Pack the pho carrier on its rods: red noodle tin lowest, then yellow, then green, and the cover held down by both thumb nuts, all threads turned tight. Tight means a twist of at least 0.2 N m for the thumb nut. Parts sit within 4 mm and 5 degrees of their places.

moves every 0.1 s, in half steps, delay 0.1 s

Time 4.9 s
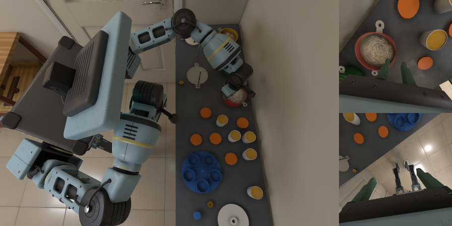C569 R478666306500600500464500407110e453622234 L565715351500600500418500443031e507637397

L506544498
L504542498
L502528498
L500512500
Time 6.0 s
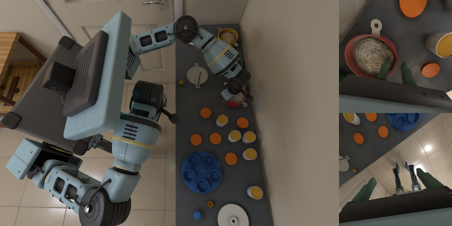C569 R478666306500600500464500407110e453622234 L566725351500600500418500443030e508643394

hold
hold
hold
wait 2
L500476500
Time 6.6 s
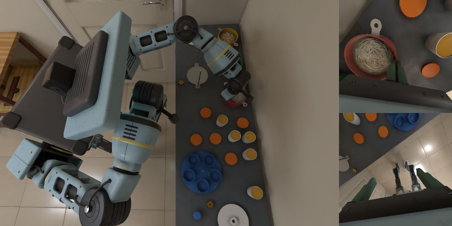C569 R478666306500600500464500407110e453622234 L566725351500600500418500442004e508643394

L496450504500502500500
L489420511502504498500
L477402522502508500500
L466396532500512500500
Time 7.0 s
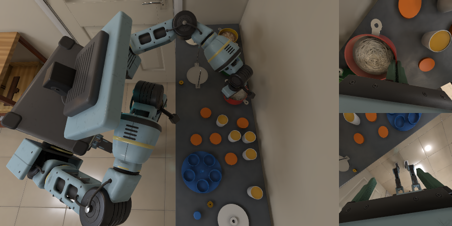C569 R479666306499600500464500407110e453622234 L565715352499600500417500444004e507637397

L455402541500516500500
L448410552500520500500
L440416556500522500500
L434424561502524500500
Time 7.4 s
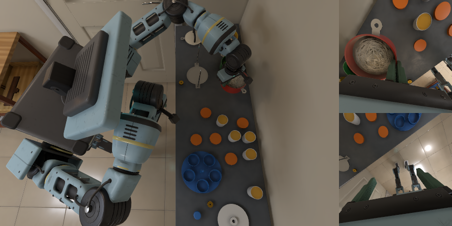C569 R479666306499600500464500407110e453622234 L555694361500600500411500454004e498627411

L430432565502524500500
L429440569500526500500
L425446571500528502500
L423454574500528502500
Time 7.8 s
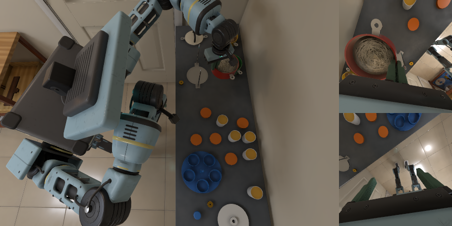C569 R478666306499600500464500407110e453622234 L540679375500600500404500471004e485625429

L421464572502528500500
L425480567502528500500
L436496559500524500500
L457512541500516500500
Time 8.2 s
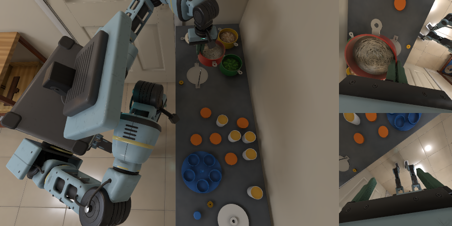C569 R478666306500600500464500407110e453622234 L523671391500600500400500492004e472636445

L476522524500508500500
L489516509502504500500
hold
L500498500
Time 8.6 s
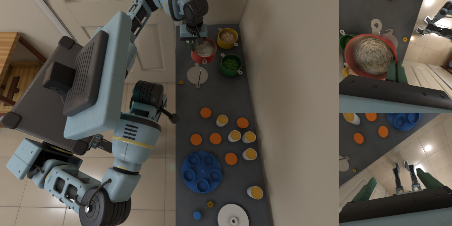C569 R479666306499600500464500407110e453622234 L516675397499600500400499500004e468646450

hold
L500502500
L496518500
L492536501500498496500
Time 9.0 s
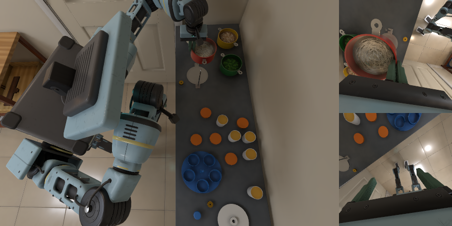C569 R479666306500600500464500407110e453622234 L516676397499600501400499500004e468646450

L490548503500496496500
L490552503
L494544500500498498500
L498532500
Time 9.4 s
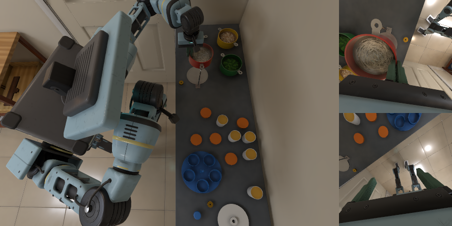C569 R478666306500600500464500407110e453622234 L514687398500600501400501498004e466654452

L498524500
L500516500
L500508500
hold
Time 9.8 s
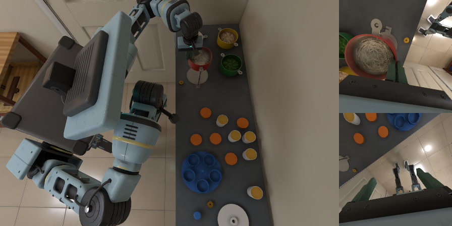C569 R478666306500600500464500407110e453622234 L514692398501600501400501498004e464657453

hold
hold
L500516498
L500536498
L500550500
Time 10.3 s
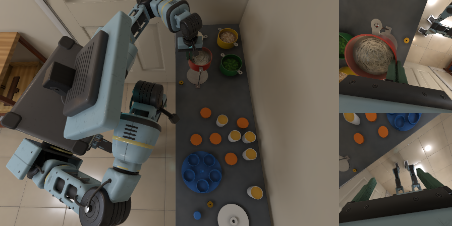C569 R478666306500600500464500407110e453622234 L514694397501600501400501498004e464658453

L500554500
L500554500
L500552500
L500552500
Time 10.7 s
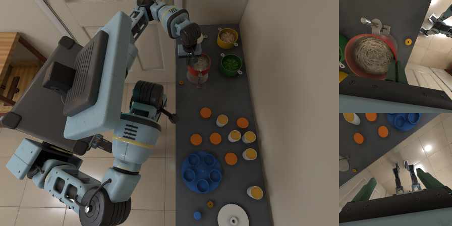C569 R479666306500600500464500407110e453622234 L514706398501600501400501498004e463662453

L500554500e494506502
L500550500e496502502
L498544500e496502502
L498532500
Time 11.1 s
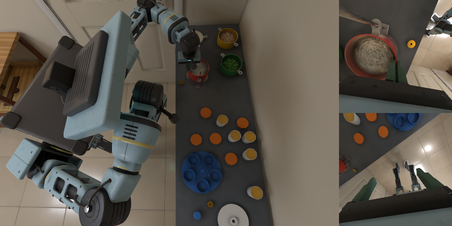C569 R479666306500600500464500407110e453622234 L514718398501600501400501498004e462663454

L500518500
L500508500
hold
hold
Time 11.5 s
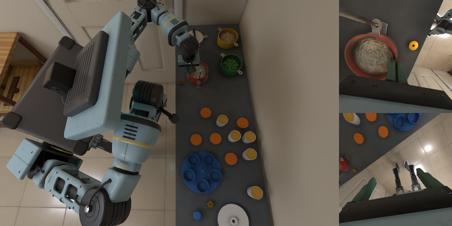C569 R479666306500600500464500407110e453622234 L514723398501600501400501498004e462664454

L500500500498500500521
hold
L500500500500500500500
hold
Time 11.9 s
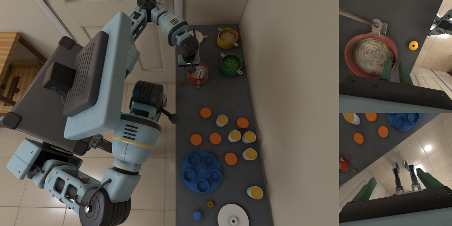C569 R478666306500600500464500407110e453622234 L514723398501600500400501498025e461664454

hold
hold
L500476500
L502446500500500500506
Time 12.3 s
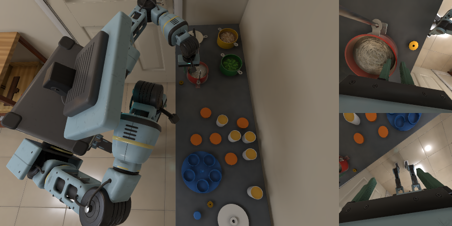C569 R478666306500600500464500407110e453622234 L514723398501600501400501498025e461664454

L504420502
L509400507500496500500
L519392519500494500500
L532394530502490500500
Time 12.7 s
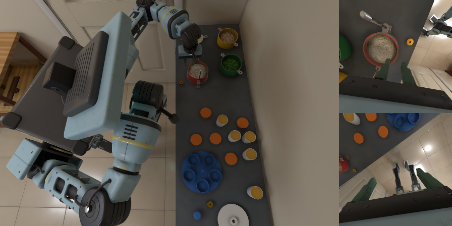C569 R478666306500600500464500407110e453622234 L516703399502600500400502496031e462663454

L547412545502486502500
L560430560500482502500
L573458573500476500500
L582484580500474500500
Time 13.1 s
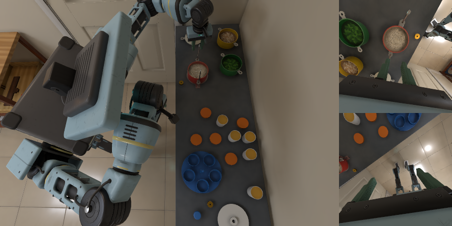C569 R478666306500600500464500407110e453622234 L527685410500600500401500484031e466654452

L584510582502474500500
L582528582502474498500
L580542581502474498500
L578552579502476498500
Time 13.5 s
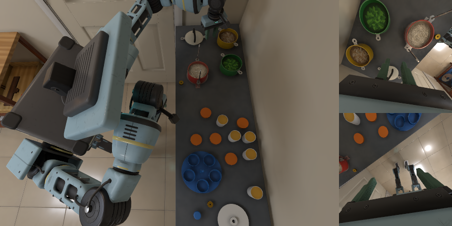C569 R478666306500600500464500407110e453622234 L545688428500600499406500465031e470646449

L573562575502478498500
L569568571502478498500
L561572562502480498500
L552574550502484498500
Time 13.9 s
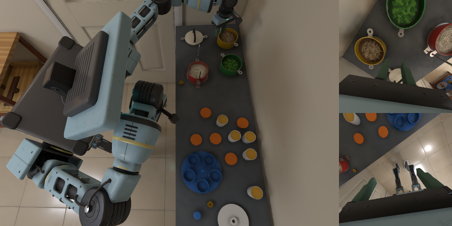C569 R478666306500600500464500407110e453622234 L560701444500600499414500449031e482641439

L537566536502490500500
L520552521502496500500
L509530509502498498500
hold
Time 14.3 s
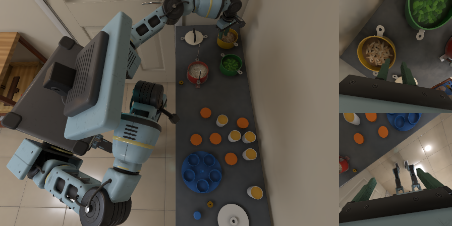C569 R479666306500600500464500407110e453622234 L567714450500600500417500444031e493648429

hold
hold
L498516502
L496532504
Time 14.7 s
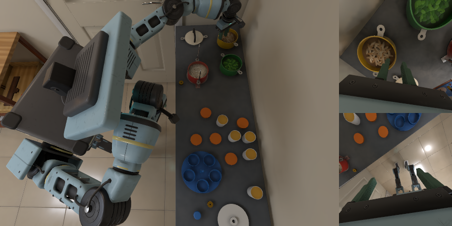C569 R478666306500600500464500407110e453622234 L567714450501600500418501443031e493649429

L496538506498498502500
L500538504
L500534500
L500526500
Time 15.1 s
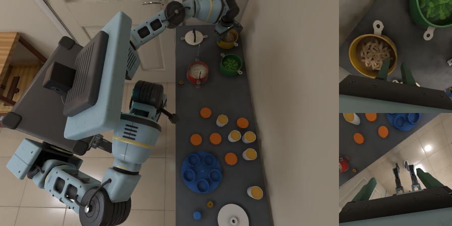C569 R478666306500600500464500407110e453622234 L566723451499600499418499443031e495653428

hold
L500504500
hold
hold
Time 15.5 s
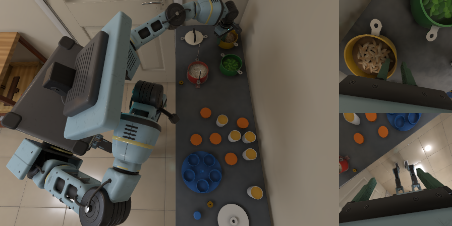C569 R478666306500600500464500407110e453622234 L566725451500600499418499443031e495655427

L500498500500500500469
hold
L500500500
hold
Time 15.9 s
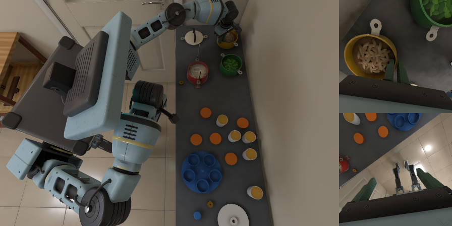C569 R478666306500600500464500407110e453622234 L566725451500600499418499443004e495655427

hold
hold
L497476492500490500500
L493448484500478500500
L486424469500458498500
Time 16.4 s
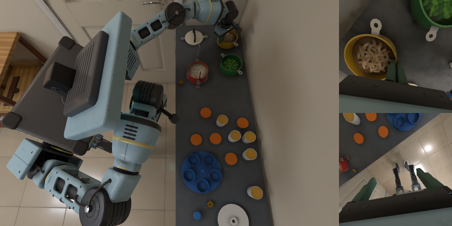C569 R479666306499600500464500407110e453622234 L566723451499600499420499440004e494653428

L479412457500440498500
L476408450500432498500
L474408444500426500500
L474412442500422500500
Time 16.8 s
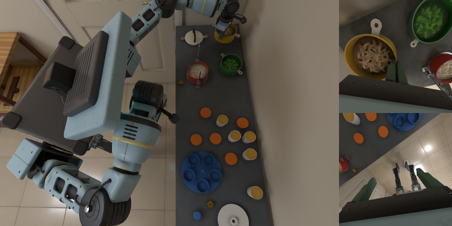C569 R478666306499600500464500407110e453622234 L562705442500600499451500413004e486642436

L472412440502418500500e473474516
L470412438500416500500e476466508
L471414436500414498500e479438493
L469418434500410500500e479428483
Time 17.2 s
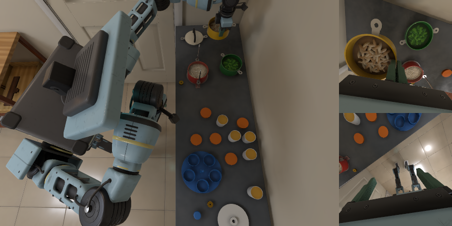C569 R479666306500600500464500407110e453622234 L556686429500600499512499401004e479634439

L467424432500408500500
L467432434502408500500
L469442436502410500500
L469458432500410502500
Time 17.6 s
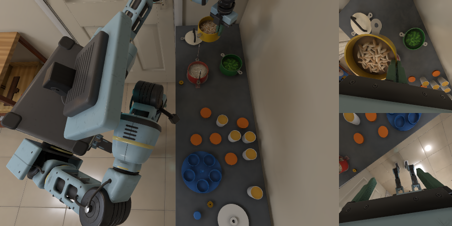C569 R478666306499600500464500407110e453622234 L549670414501600500573499431004e475621436

L469480436500414502500
L474516448500428500500
L481544463500450500500
L491552481500474502500
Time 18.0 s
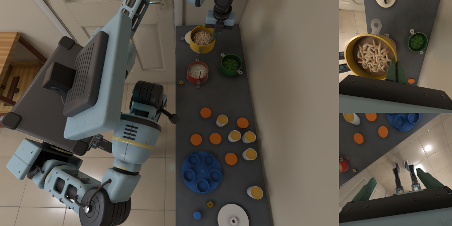C569 R478666305500600500464500407110e453622234 L543666401501600500599499488004e473614433

L497542492500490502500
L498524498
hold
hold
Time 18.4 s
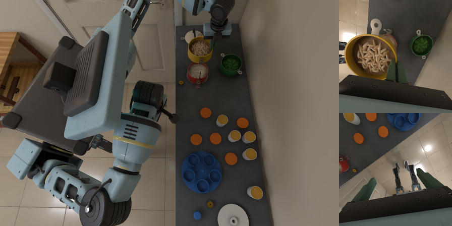C569 R479666306499600500464500407110e453622234 L542676398500600500600500500004e473616434

hold
L504516498500500502500
L508536495502500502500
L508548495
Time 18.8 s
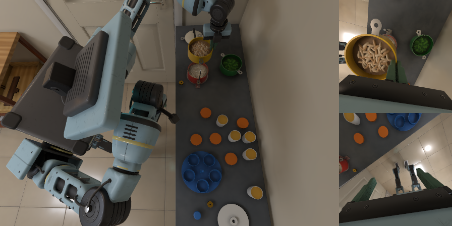C569 R478666306500600500464500407110e453622234 L542677398500600500600500500004e474616434

L506548496502502502500
L502540498
L500528498
L498520500
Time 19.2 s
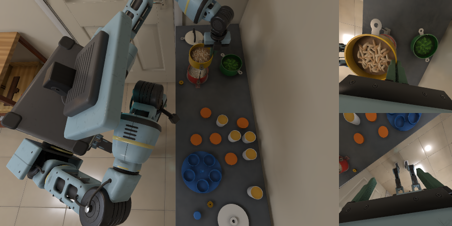C569 R479666306500600500464500407110e453622234 L543688397500600502600500500004e477619433

L498516500
hold
hold
L500498500
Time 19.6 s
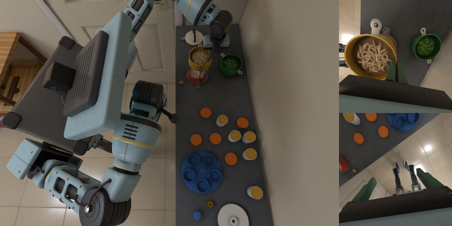C569 R479666306500600500464500407110e453622234 L543691397500600502600500500004e478620433

hold
L500502500
L500518500
L500536498500500500500
L500550500
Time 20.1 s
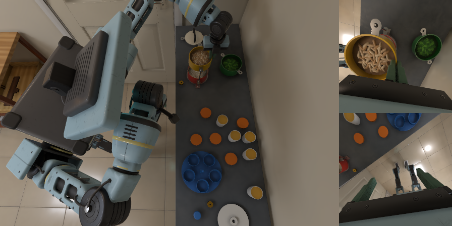C569 R478666306500600500464500407110e453622234 L543693397500600502600500500004e478620433

L500554500
L500552500
L500544500
L500532498
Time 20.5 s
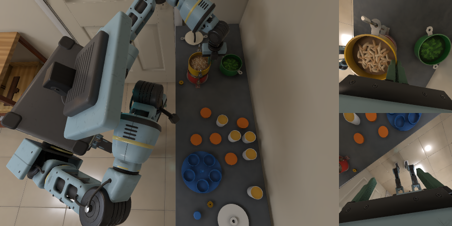C569 R478666306500600500464500407110e453622234 L543705397500600502600500500004e481624433

L500520498
L500508500
L500502500
hold
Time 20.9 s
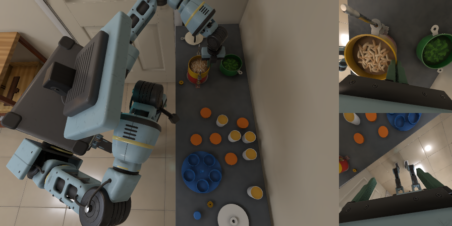C569 R478666306500600500464500407110e453622234 L543710397500600502600500500004e482626432

hold
L500500500500500500521
hold
hold
hold
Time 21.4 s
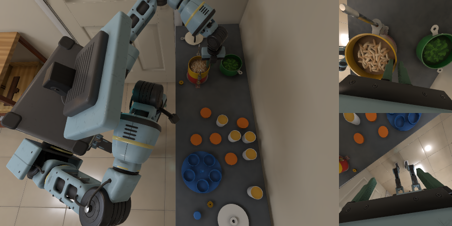C569 R478666306500600500464500407110e453622234 L544710397500600502600500500021e482626432

hold
hold
L500478500
L502460500500498500506
L514460501500490500500
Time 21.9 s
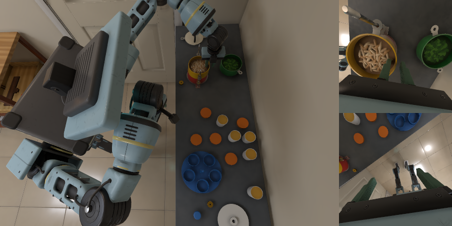C569 R479666306499600500464500407110e453622234 L543709397500600502600500500025e482625433

L528472504500478500500
L555496508498460500500
L575518511496444498500
L579538510498442498500
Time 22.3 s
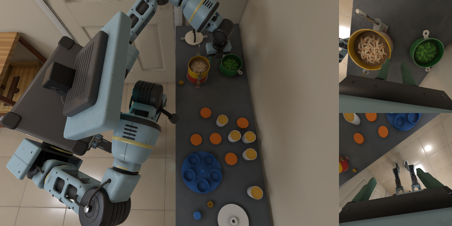C569 R478666306500600500464500407110e453622234 L550703398500600501598500518031e485623428

L573546511498446498500
L551544508498462498500
L528536504500478498500
L512518501
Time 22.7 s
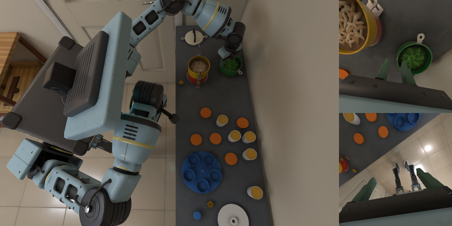C569 R479666306500600500464500407110e453622234 L565712400499600499584501554031e495630418

L502506502500498498500
L500500500
hold
L500504500
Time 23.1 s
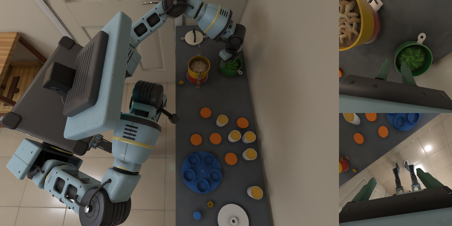C569 R478666306500600500464500407110e453622234 L566714400500600499582500557031e496631417

L498524502
L498544502500502500500
L498548502
L500540502
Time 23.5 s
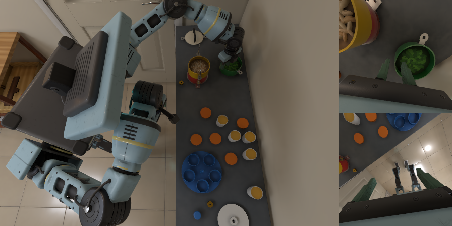C569 R478666306500600500464500407110e453622234 L566719401500600499583500556031e497633417

L500522500
hold
hold
L500500500500500500469
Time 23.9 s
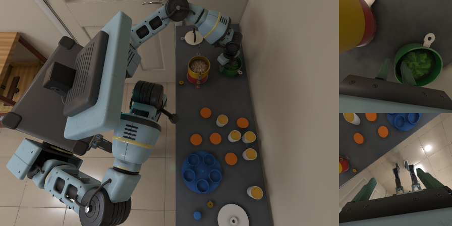C569 R478666306500600500464500407110e453622234 L566725401500600499583500556031e498636417

hold
hold
hold
hold
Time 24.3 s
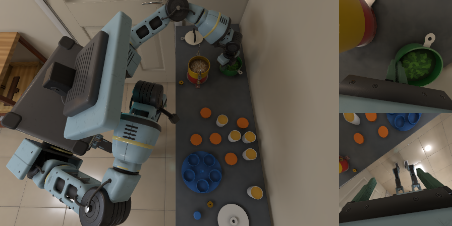C569 R478666306500600500464500407110e453622234 L566725401500600499583500556004e498636417

hold
L498476500
L494450500500502500500
L480424499500508500500
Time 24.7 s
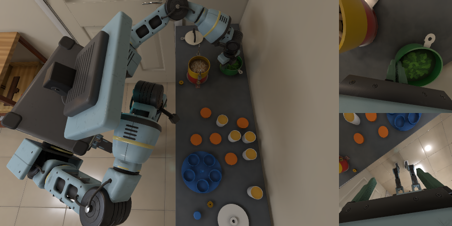C569 R479666306499600500464500407110e453622234 L566721401500600499583501556003e498635417

L462406497500514500500
L448402496500520500500e445442538
L433404495502526500500
L425412493502528500500
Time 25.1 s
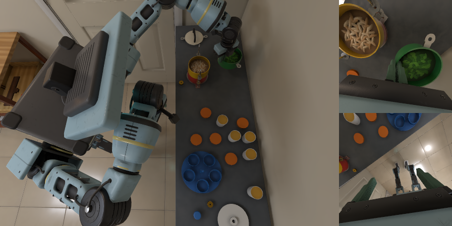C569 R478666306499600500464500407110e453622234 L556701400500600499589500545003e489624424

L419418494500530500500
L413424494500532502500
L409430494500534502500
L409438492500534500500
